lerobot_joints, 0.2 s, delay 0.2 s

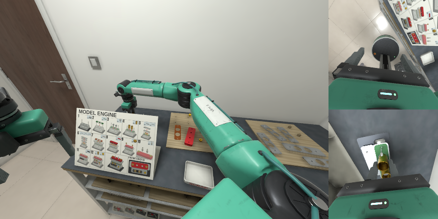R joints 96 22 -101 59 95 -85 -8, 771 -187 113, 5 -5 -100, 70 -71 7, 31. L joints 117 39 -83 120 -60 99 -95, 411 123 318, 0 0 -100, 0 -100 0, 110. Torso joints 551. Base. Head -32 33. Camera 131 -47 562, 71 -45 -55, -53 -85 0
{"right_j1.pos": 96.3, "right_j2.pos": 21.6, "right_j3.pos": -101.0, "right_j4.pos": 58.8, "right_j5.pos": 95.4, "right_j6.pos": -85.1, "right_j7.pos": -7.7, "right_grip.pos": 28, "left_j1.pos": 116.8, "left_j2.pos": 38.6, "left_j3.pos": -83.1, "left_j4.pos": 120.2, "left_j5.pos": -59.8, "left_j6.pos": 99.1, "left_j7.pos": -94.6, "left_grip.pos": 100, "t1.pos": 550.7, "forward.pos": 0.0, "left.pos": 0.0, "turn_left.pos": 0.0, "pan.pos": -32.1, "tilt.pos": 33.0}

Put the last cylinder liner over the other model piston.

{"right_j1.pos": 95.7, "right_j2.pos": 21.6, "right_j3.pos": -101.1, "right_j4.pos": 59.1, "right_j5.pos": 94.9, "right_j6.pos": -84.6, "right_j7.pos": -7.2, "right_grip.pos": 19, "left_j1.pos": 116.8, "left_j2.pos": 38.6, "left_j3.pos": -83.1, "left_j4.pos": 120.1, "left_j5.pos": -59.8, "left_j6.pos": 99.1, "left_j7.pos": -94.7, "left_grip.pos": 100, "t1.pos": 550.6, "forward.pos": 0.0, "left.pos": 0.0, "turn_left.pos": 0.0, "pan.pos": -32.1, "tilt.pos": 33.0}
